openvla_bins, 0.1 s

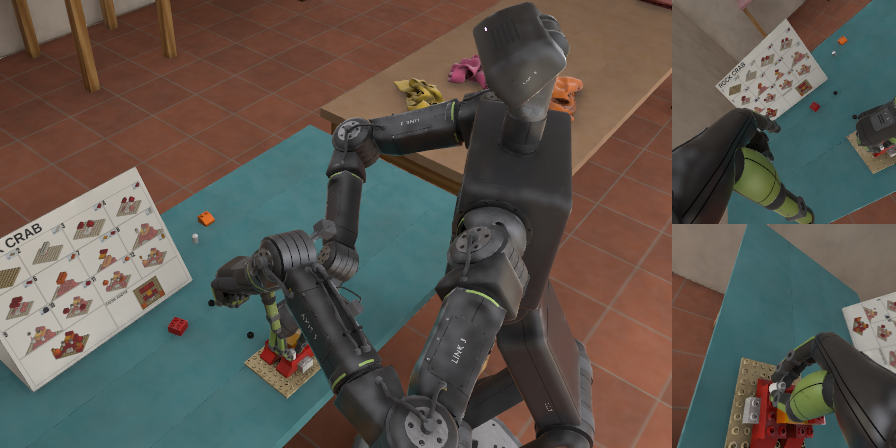R -90 259 1368, -5 76 65, -87 28 -40, 7, tips 15 34 124, 24 56 126, 6 57 125, -10 42 56, -22 42 51. L -142 138 1102, -3 76 65, 76 44 -48, 72, tips 15 12 123, 15 -105 124, 6 -44 74, -10 -40 66, -22 -40 59. Base. Camera 1164, 4 -76 -65

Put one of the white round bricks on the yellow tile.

127 129 129 128 128 128 0 128 128 128 128 128 128 128 128 128 128 128 128 128 128 128 128 128 128 128 128 128 189 128 128 128 128 128 128 128 128 128 128 128 128 128 128 128 128 128 128
